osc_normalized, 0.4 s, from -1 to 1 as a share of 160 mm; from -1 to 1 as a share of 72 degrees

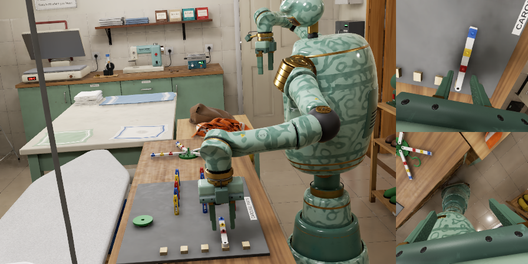R 298 -159 329, 0 0 -100, 0 -100 0, 110. L 98 703 57, -1 -1 -100, -86 -50 1, 36. Base. Camera -384 1638 598, 48 -84 -27, -87 -48 -7

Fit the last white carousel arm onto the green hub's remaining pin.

[0.000, 0.000, 0.000, 0.000, 0.000, 0.000, -1.00, 0.000, -0.004, -0.163, 0.000, 0.000, 0.000, 0.35, 0.000, 0.000, 0.000]
